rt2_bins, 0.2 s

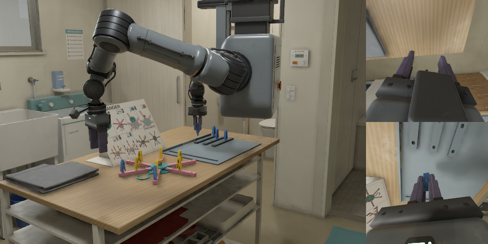R 371 -559 117, 0 -1 -100, -100 -6 0, 14. L 495 235 207, 0 0 -100, -85 53 0, 59. Base. Camera -199 1309 542, 32 -93 -20, -94 -33 -1

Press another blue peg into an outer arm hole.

0 125 166 127 129 128 157 255 128 128 128 128 128 128 94 128 128 128
